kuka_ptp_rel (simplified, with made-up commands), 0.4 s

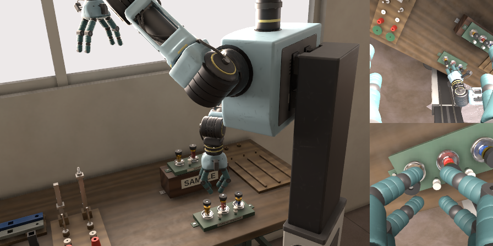R joints 54 21 -108 115 45 -80 -118, 234 -18 123, 0 0 -100, -76 -66 0, 16, tips 18 -16 131, 19 17 131, -19 16 131, -19 -16 131. L joints 131 5 -128 43 -40 101 -62, 559 116 606, 0 0 -100, 0 -100 0, 112, tips 19 66 131, 19 -66 131, -19 -66 131, -19 66 131. Torso joints 832. Base. Camera -323 847 777, 57 -73 -37, -80 -59 -5

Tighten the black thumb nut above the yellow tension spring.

R: PTP_REL {A1 5.88, A2 -6.99, A3 -4.75, A4 -4.67, A5 5.43, A6 4.72, A7 -30.53}
R: GRIP(15.9)
L: PTP_REL {A1 0.04, A2 0.01, A3 0.01, A4 0.07, A5 0.01, A6 -0.01, A7 0.04}
